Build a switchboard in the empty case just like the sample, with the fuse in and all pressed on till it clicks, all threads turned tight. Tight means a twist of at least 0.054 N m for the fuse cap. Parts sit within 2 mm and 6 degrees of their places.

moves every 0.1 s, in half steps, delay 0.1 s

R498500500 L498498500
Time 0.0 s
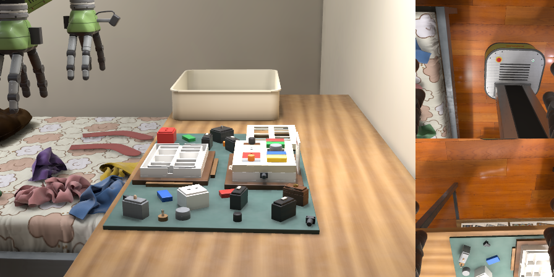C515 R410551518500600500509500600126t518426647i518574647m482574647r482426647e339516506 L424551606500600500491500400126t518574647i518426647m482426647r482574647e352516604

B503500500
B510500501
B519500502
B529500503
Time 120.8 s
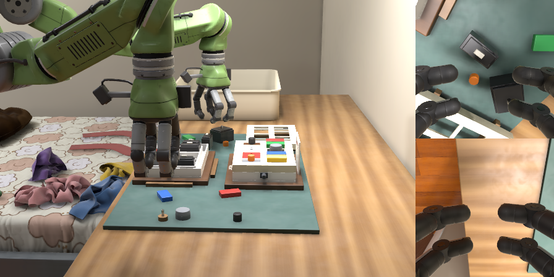C515 R481568453500600500508500600023t518480630i518520630m482520631r482480631e416529486 L504587612499600500451500587048t518532631i518468630m482469630r482532631e427530604

L525500564500468498500
L517512542500480500500
L506522519502490500500
L500516504
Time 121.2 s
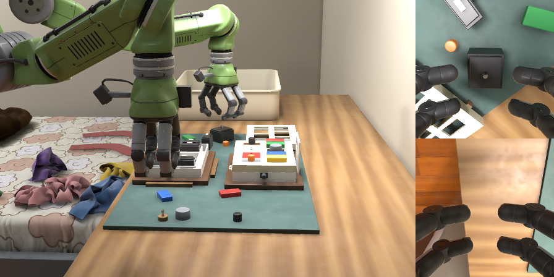C515 R481568453500600500508500600023t518480630i518520630m482520631r482480631e416529486 L509589623499600499435500576048t518532631i518468630m482469630r482532631e433527609

hold
L498498498500500498500
hold
L498500500
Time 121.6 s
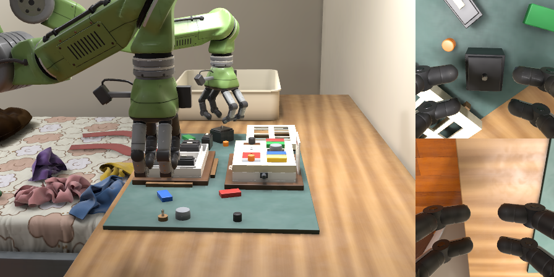C515 R481568453500600500508500600023t518480630i518520630m482520631r482480631e416529486 L509590623500600500434500576048t518532631i518468630m482469630r482532631e433528609

L498506500
L496516498
L496526498
L498530500
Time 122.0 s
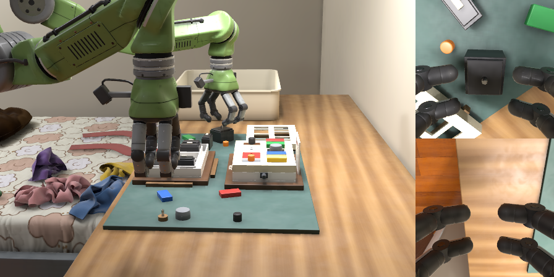C515 R481568453500600500508500600023t518480630i518520630m482520631r482480631e416529486 L509592623500600500435500576048t518532631i518468630m482469630r482532631e433528609

L498526500
L498516500
L498508500
hold
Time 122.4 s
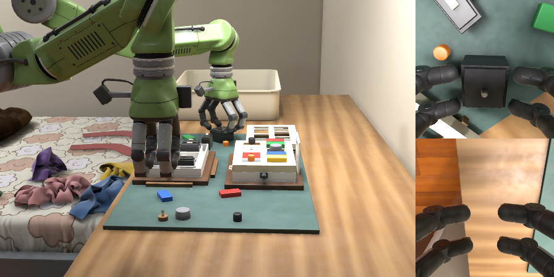C515 R481568453500600500508500600023t518480630i518520630m482520631r482480631e416529486 L509597623500600500435500576048t518532631i518468630m482469630r482532631e433530609

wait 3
Lt500498500i500503500m500502500r500497500
Lt500492500i500508500m500508500r500492500
Lt500495500i500505500m500505500r500495500
Lt500498499i500505499m500505499r500495499
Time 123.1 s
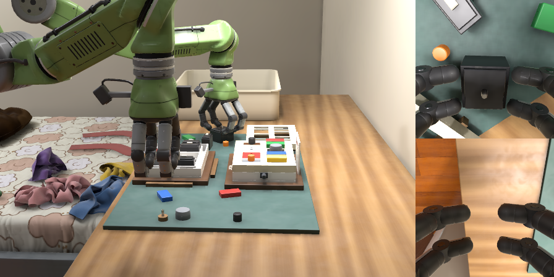C515 R481568453500600500508500600023t518480630i518520630m482520631r482480631e416529486 L509598623500600500435500576043t518529631i518471630m482471630r482529631e433530609

Lt500498499i500505498m500505498r500495498
Lt500498499
hold
L498498500
L498492500t500497499i500505498m500506498r500494498
L498484500i500506498
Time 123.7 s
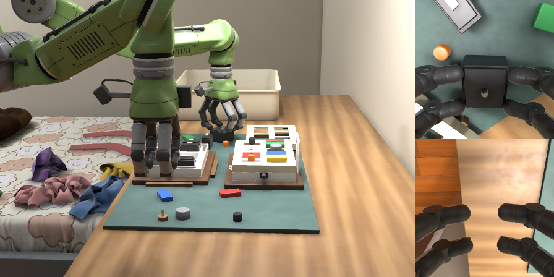C515 R481568453500600500508500600023t518480630i518520630m482520631r482480631e416529486 L509597623500600500435500576039t518528630i518473630m482473630r482527630e433530609

L498470498t500496498i500507497m500507497r500492497
L495444494t500495498i500508497m500508497
L492424487500496500500i500509497m500509497r500491497
L483432458500484500500t500494497i500510496m500510496r500490496
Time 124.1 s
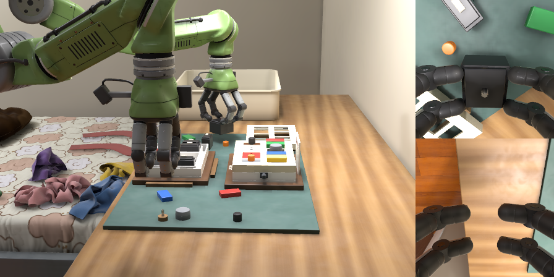C515 R481568453500600500508500600023t518480630i518520630m482520631r482480631e416529486 L509589622500600500434500575039t518528630i518473630m482473630r482527630e432528608

L472456427500472500500i500511496m500511496r500489496
L465480407500466502500t500493497m500512495r500488495e470502467
L465494403498464502500e472504467
L465500401498464502500e472504469
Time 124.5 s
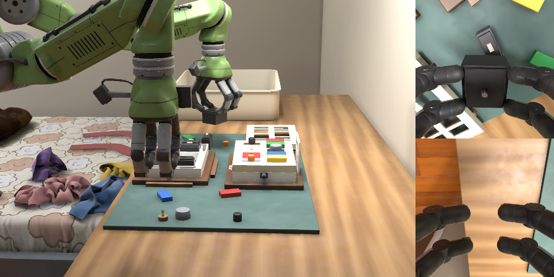C515 R481568453500600500508500600023t518480630i518520630m482520631r482480631e416529486 L503581607501600501421500561039t518528630i518473630m482473630r482527630e427527603

L463500402498464502500
L463500404498464500500
L463500404498462500500
L465498403498462500500
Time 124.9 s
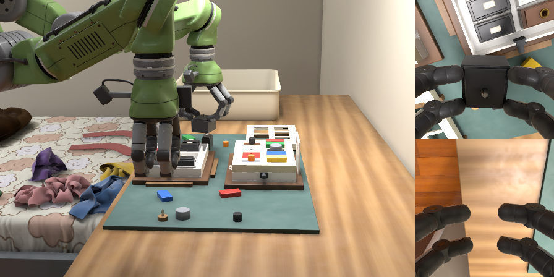C515 R481568453500600500508500600023t518480630i518520630m482520631r482480631e416529486 L496581586501600500408500538039t518528630i518473630m482473630r482527630e420527597

L465498403498464500500
L466502411498468500500
L471504425498472502500
L483512454498482502500
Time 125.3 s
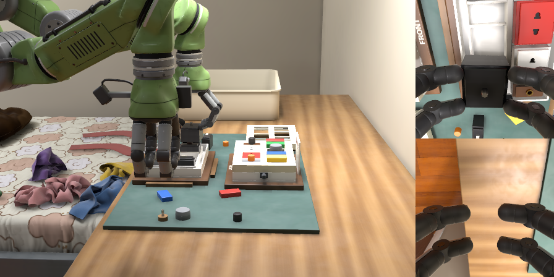C515 R481568453500600500508500600023t518480630i518520630m482520631r482480631e416529486 L489581567501600500401501514039t518528630i518473630m482473630r482527630e416525592

L492520483
L496518498
hold
hold
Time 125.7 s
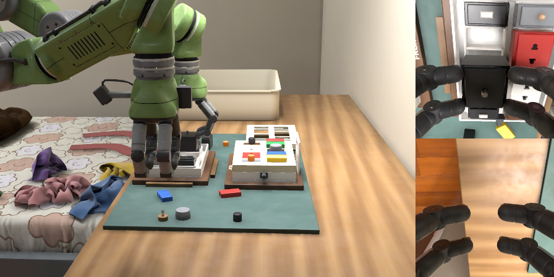C515 R481568453500600500508500600023t518480630i518520630m482520631r482480631e416529486 L488585562500600500400500509039t518528630i518473630m482473630r482527630e416526590

hold
L498504500
L498512500
L498516500
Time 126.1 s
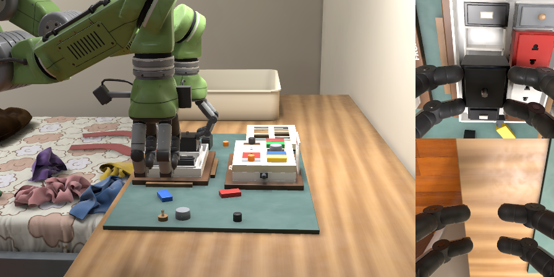C515 R481568453500600500508500600023t518480630i518520630m482520631r482480631e416529486 L488585562500600500400500509039t518528630i518473630m482473630r482527630e416526590

L498516500500498498500
L498512500
L496510502
L498508502
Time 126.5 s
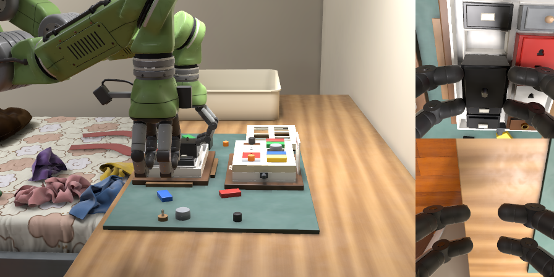C515 R481568453500600500508500600023t518480630i518520630m482520631r482480631e416529486 L488589562500600500400500508039t518528630i518473630m482473630r482527630e416527590

L498510502
L498516500
L498514500
L498508500
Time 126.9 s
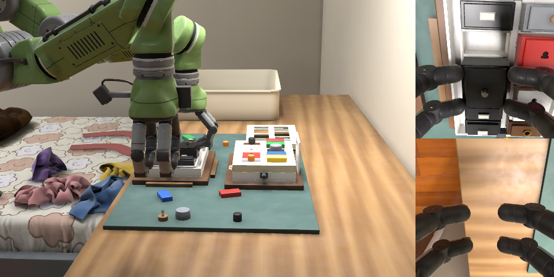C515 R481568453500600500508500600023t518480630i518520630m482520631r482480631e416529486 L488591562500600500400500508039t518528630i518473630m482473630r482527630e416528590

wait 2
Lt500495498i500509497m500509497r500491497
Lt500498499i500503499m500503499r500497499
Lt500501500i500499500m500499500r500501500
Lt500502500
Lt500503500i500497500m500498500r500503500
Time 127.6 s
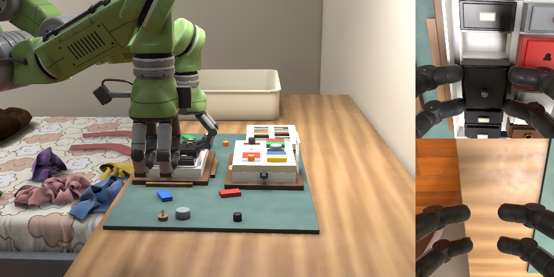C515 R481568453500600500508500600023t518480630i518520630m482520631r482480631e416529486 L488592562500600500400500508039t518528630i518473630m482473630r482527630e416528590

Lt500503500i500496500m500496500r500504500
hold
hold
Lt500501500
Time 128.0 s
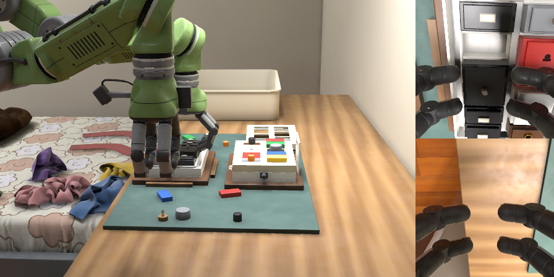C515 R481568453500600500508500600023t518480630i518520630m482520631r482480631e416529486 L488592562500600500400500508045t518531630i518470630m482470630r482530630e416528590

L498500502
hold
Lt500501501
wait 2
L498486504
L499472512
L509474541500502500500
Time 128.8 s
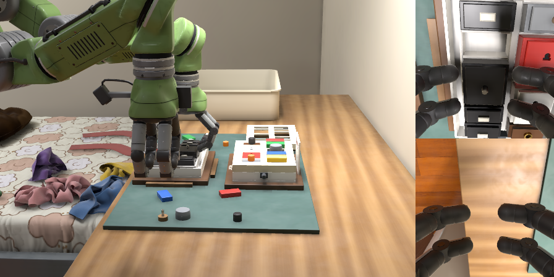C515 R481568453500600500508500600023t518480630i518520630m482520631r482480631e416529486 L488591562500600500400500508047t518532631i518469630m482469630r482531630e416528590

L517486577500506500500e506504519
L523494598500508500500e509508525
Re502500500 L526498606500506500500t500499500e513508525
L526498606500506500500
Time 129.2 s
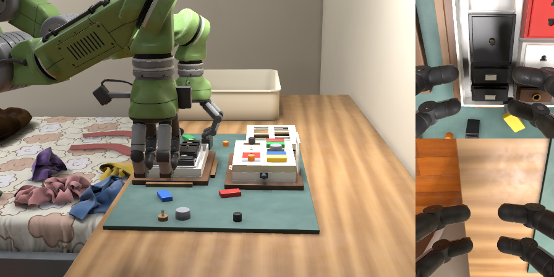C515 R481568453500600500508500600023t518480630i518520630m482520631r482480631e416529486 L491588576500600499401500511047t518532631i518469630m482469630r482531630e416528594

L526500604502508500500
L524500602502508500500
L521502594502506500500
L513512561
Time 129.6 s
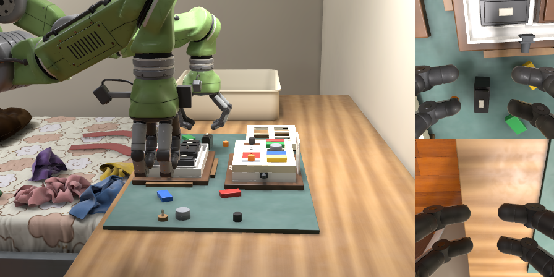C515 R481568453500600500508500600023t518480630i518520630m482520631r482480631e416529486 L497588597500600499401500517046t518531631i518469630m482469630r482531630e420528600

L505522528
L501516508
hold
L498500498
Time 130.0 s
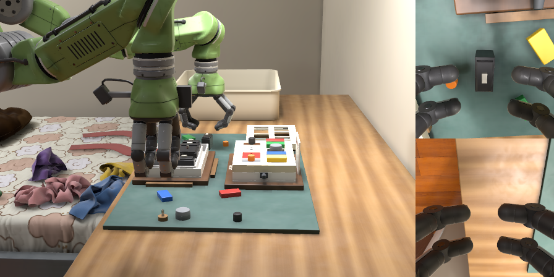C515 R481568453500600500508500600023t518480630i518520630m482520631r482480631e416529486 L499591606499600500402500518046t518531631i518469630m482469630r482531630e422529602

hold
Lt500499500i500502501m500502501r500498501e500490500
L498504500t500493500i500505501m500508501r500495501
L498512498i500505500m500505500r500495500
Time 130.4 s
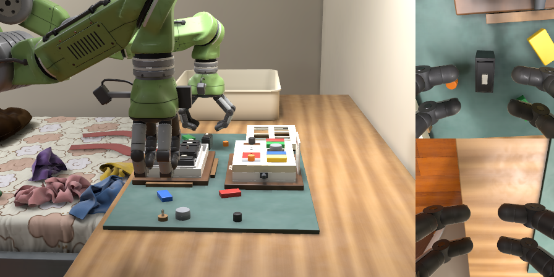C515 R481568453500600500508500600023t518480630i518520630m482520631r482480631e416529486 L499591606500600500402500518046t518531631i518469630m482469630r482531630e422529602

L498522498i500505500m500505500r500495500
L498524500t500498500i500505500m500505500r500495500
L498520500t500498500i500505500m500504500r500495500
L498514500
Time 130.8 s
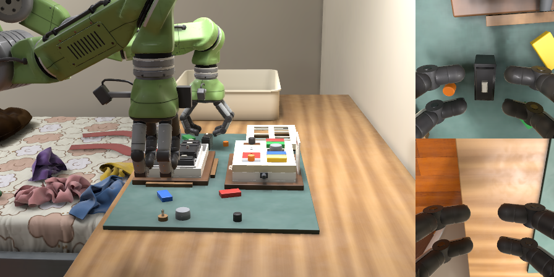C515 R481568453500600500508500600023t518480630i518520630m482520631r482480631e415529486 L499595605500600500402500518033t518524631i518475631m482476631r482525631e422529602

L498508500t500502499i500501499r500499499
Lt500499498i500505498m500505498r500495498
Lt500499500i500501500m500501500r500499500
Lt500498500i500503500m500503499r500497500
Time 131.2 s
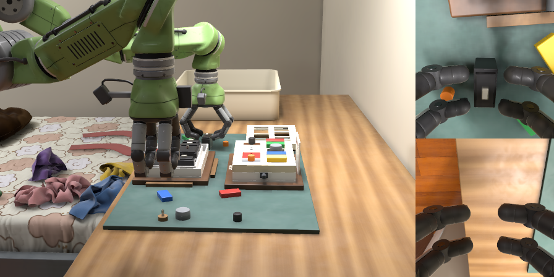C515 R481568453500600500508500600023t518480630i518520630m482520631r482480631e415529486 L499597605500600500402500518029t518524630i518479630m482479630r482521630e422530602

Lt500498501i500501501m500502501r500499501
Lt500493501i500504501m500504501r500496501
Lt500488500i500504500m500504500r500496500
Lt500490500i500505500m500505500r500495500
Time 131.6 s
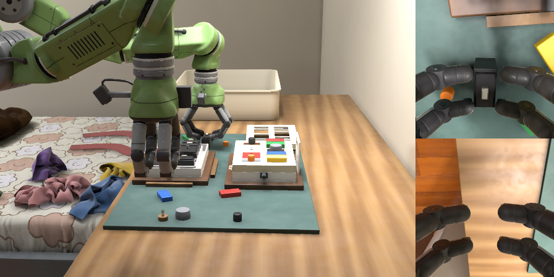C515 R481568453500600500508500600023t518480630i518520630m482520631r482480631e415529486 L499597605500600500402500518020t518518631i518482631m482483631r482518631e422530602

Lt500502499i500501499m500501499r500499499
Lt500501497i500507496m500506497r500495497
Lt500500497
Li500505498
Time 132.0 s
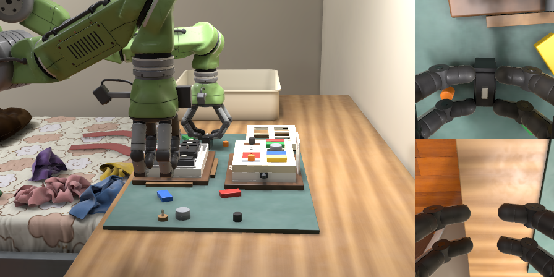C515 R481568453500600500508500600023t518480630i518520630m482520631r482480631e415529486 L499597605500600500402500518017t518517630i518484630m482484630r482516630e422530602

Lt500497499i500505498r500494498
L498496500i500506497m500507497r500493497
L498490500t500496498i500507497r500492497
L498482502i500508497m500508496r500491496
L498470500500502498500t500495497i500509496m500509495r500490495
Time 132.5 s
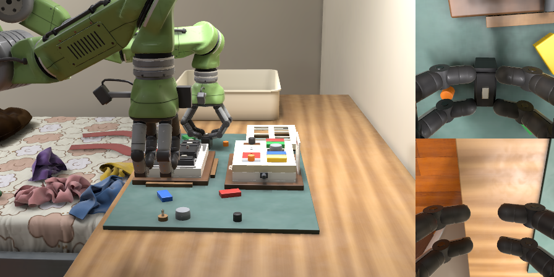C515 R481568453500600500508500600023t518480630i518520630m482520631r482480631e415529486 L499597605500600500402500518017t518517630i518484630m482484630r482517630e422530602

L498442496500504498500m500510495r500489494
L497418488500510500500t500494497i500510495m500511495r500488494
L490426461500532500500t500493496i500511494m500511494
L482452432500556502500m500512494r500487493
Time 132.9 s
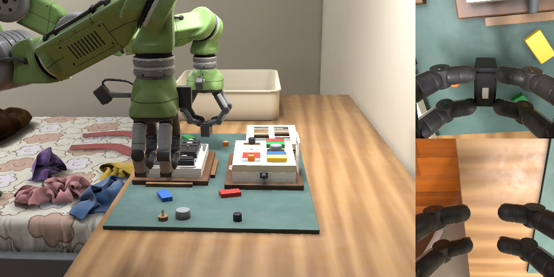C515 R481568453500600500508500600023t518480630i518520630m482520631r482480631e415529486 L499586604501600500402501521016t518517630i518484630m482484630r482517630e421526602

L478476414500568502500
L478490412500572502500
L478500412500572500500
L478500410498572500500
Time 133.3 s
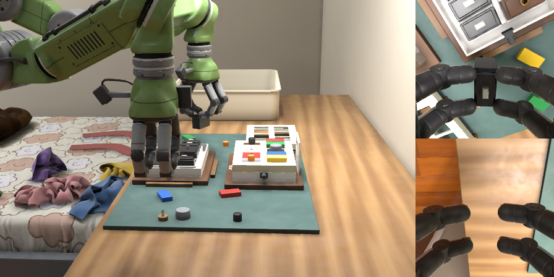C515 R481568453500600500508500600023t518480630i518520630m482520631r482480631e416529486 L495579588500600500421500561016t518517630i518484630m482484630r482517630e418525597

L478500412498572500500
L478498412500572500500
L478498412500572500500
L478500416498568502500
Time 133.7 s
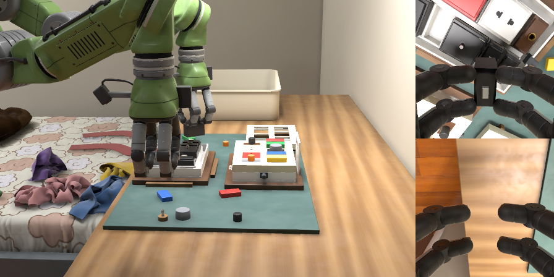C515 R481568453500600500508500600023t518480630i518520630m482520631r482480631e416529486 L491579569501600500462500593016t518517630i518484630m482484630r482517630e417526592

L482504428498558502500
L486514445498546500500
L491522471498526498500
L495526491
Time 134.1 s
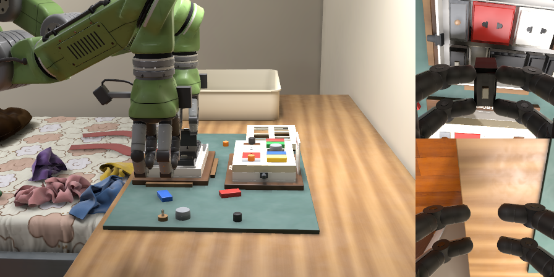C515 R481568453500600500508500600023t518480630i518520630m482520631r482480631e416529486 L487581554500600500504500600016t518517630i518484630m482484630r482517630e418527587

L498516500
hold
L498500504
L496500502500500500500
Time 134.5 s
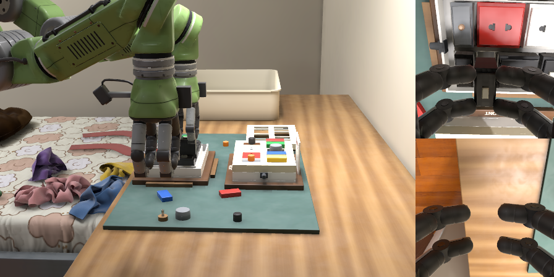C515 R481568453500600500508500600023t518480630i518520630m482520631r482480631e415529486 L487584552500600500509500600016t518517630i518484630m482484630r482517630e418529587

hold
Le506510497
hold
L500498502
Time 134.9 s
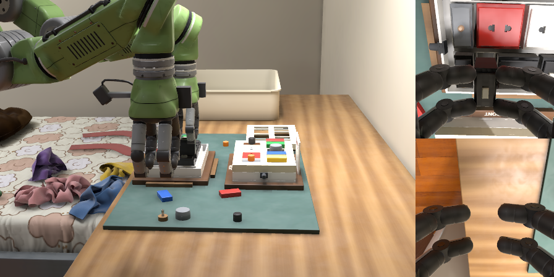C515 R481568453500600500508500600023t518480630i518520630m482520631r482480631e415529486 L487585552500600500509500600016t518517630i518484630m482484630r482517630e418529587

L500502502
L498508502
L496514500
L496516500
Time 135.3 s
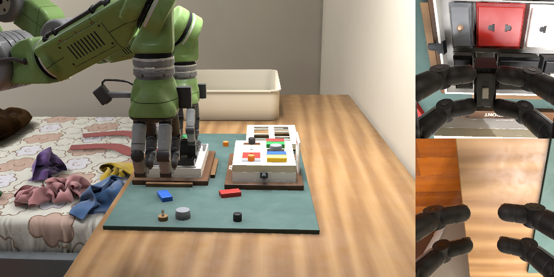C515 R481568453500600500508500600023t518480630i518520630m482520631r482480631e416529486 L487586553500600500509500600016t518517630i518484630m482484630r482517630e418530587

L498514500
L500510502
L500508502
L498506502
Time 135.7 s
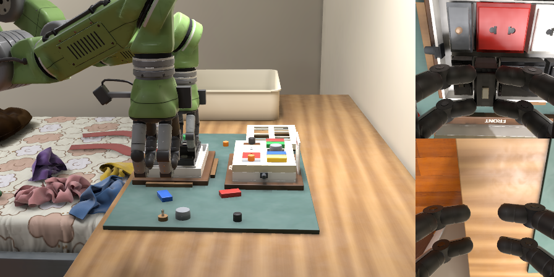C515 R481568453500600500508500600023t518480630i518520630m482520631r482480631e415529486 L487589552500600500509500600016t518517630i518484630m482484630r482517630e418531587

L498508502
L498510502
L498508502
hold
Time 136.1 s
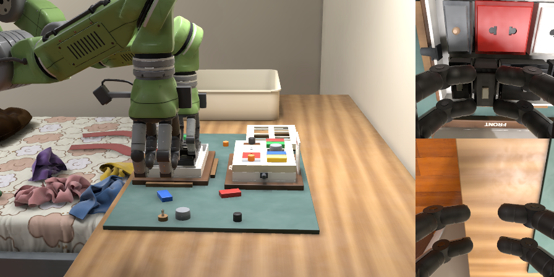C515 R481568453500600500508500600023t518480630i518520630m482520631r482480631e415529486 L487591552500600500509500600016t518517630i518484630m482484630r482517630e418531587

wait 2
Lt500497498i500506497m500506497r500493497
Lt500499500i500501500m500501500r500499500
Lt500501500i500499500m500499500r500501500
Lt500502500i500498500m500498500r500502500
Lt500503500i500497500m500497500r500503500
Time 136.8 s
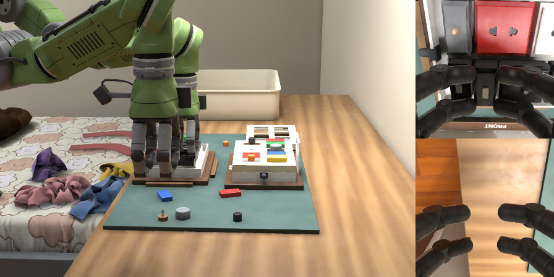C515 R481568453500600500508500600023t518480630i518520630m482520631r482480631e415529486 L487591552500600500509500600017t518517630i518484630m482484631r482517631e418531587

Lt500503500i500496500m500496500r500503500
hold
hold
hold
hold
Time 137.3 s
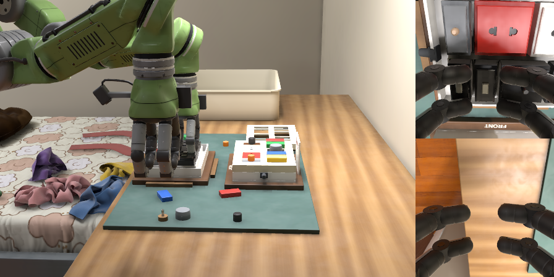C515 R481568453500600500508500600023t518480630i518520630m482520631r482480631e416529486 L487591552500600500509500600024t518520630i518480630m482480631r482520631e418531587

L498488500
L498474502500498502500
L507462511500492502500
L517458522500484500500
L526472533500478500500
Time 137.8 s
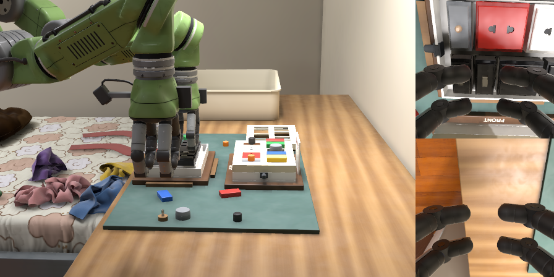C515 R481568453500600500508500600023t518480630i518520630m482520631r482480631e416529486 L488587553500600500506500600025t518520630i518480630m482480631r482520631e418530587

L528490537500474500500
L523498530500480500500
Re502498500 L516498518500486500500e512504503
L507498509
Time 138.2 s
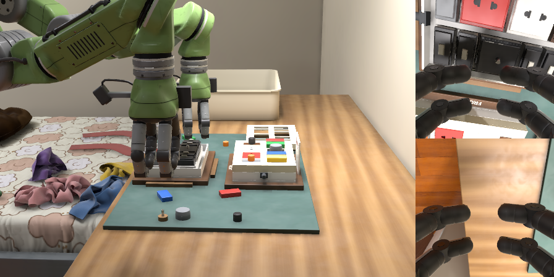C515 R481568453500600500508500600023t518480630i518520630m482520631r482480631e416529486 L493584559500600500490500600025t518520630i518480630m482480631r482520631e422528588

hold
hold
hold
Lt500501501i500499501
Lt500511507i500489507m500489507r500511507
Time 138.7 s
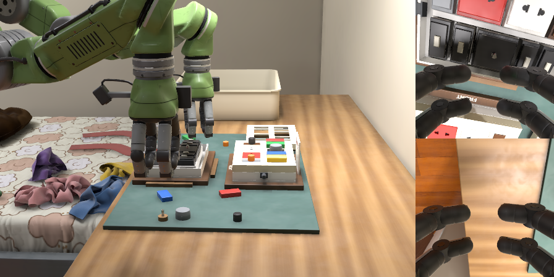C515 R481568453500600500508500600023t518480630i518520630m482520631r482480631e415528486 L494583560500600500487500599025t518520630i518480630m482480631r482520631e423528588

Lt500537512i500463513m500463513r500537513
Lt500559505i500435505m500435505r500565505
Lt500566490i500432492m500432492r500568492
Lt500545485i500454486m500454486r500546486
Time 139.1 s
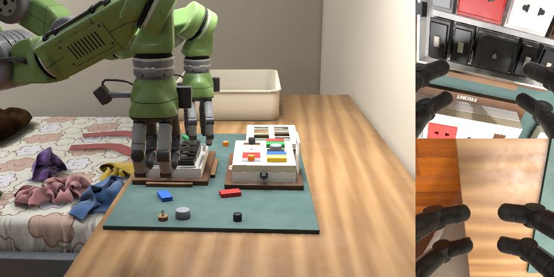C515 R481568453500600500508500600023t518480630i518520630m482520631r482480631e415528486 L494583560500600500488500599094t518556642i518446644m482446644r482554644e423528588

Lt500522488i500478488m500477488r500523488
Li500492494m500492494r500508494
hold
L498496502t500497502i500502501m500503501r500497501
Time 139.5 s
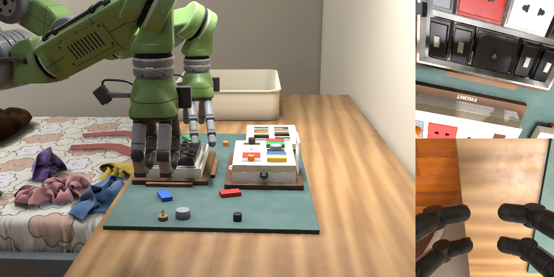C515 R481568453500600500508500600023t518480630i518520630m482520631r482480631e415528486 L494583560500600500488500599126t518601627i518399630m482398629r482602629e423528588

L498484502t500492507i500509505m500509505r500491505
L500470504500498500500t500488510i500513508m500513509r500487509
L510460521500484500500t500488510i500512508m500513509r500487509
L525458545500468500500t500487509i500511508m500511508r500489508
